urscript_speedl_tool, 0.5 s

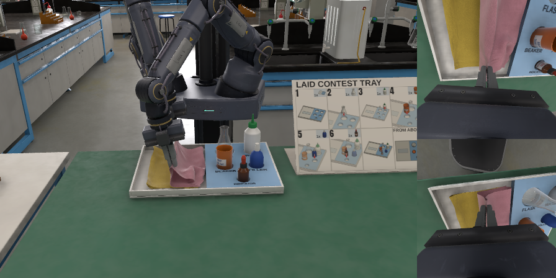R -118 521 1203, 19 98 0, 98 -19 3, 3. L -114 521 1009, 19 98 1, 98 -19 2, 3. Base. Camera 1404, -1 41 91, 100 2 0

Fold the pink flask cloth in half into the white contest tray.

speedl(in_tool([0.000, -0.094, 0.043, -0.18, 0.00, 0.00]), a=5) # right
rq_move(242) # right
speedl(in_tool([-0.001, -0.091, 0.041, -0.17, -0.01, 0.00]), a=5) # left
rq_move(242) # left
set_base([0.000, 0.000, 0.000])
